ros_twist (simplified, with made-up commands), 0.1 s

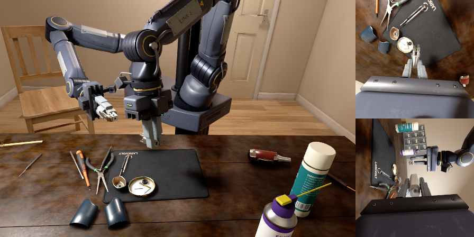R 480 139 128, 18 98 0, 1 -1 100, 26. L 486 333 123, 4 23 -97, -100 2 -4, 14. Camera 842 681 454, -69 -55 -47, -64 76 6

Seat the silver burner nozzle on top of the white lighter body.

right_twist: {linear: {x: 0.000, y: 0.000, z: 0.000}, angular: {x: 0.00, y: 0.00, z: 0.00}}
right_gripper: {position: 0.000}
left_twist: {linear: {x: 0.057, y: -0.157, z: 0.062}, angular: {x: 0.28, y: 0.06, z: -0.44}}
left_gripper: {position: 0.000}
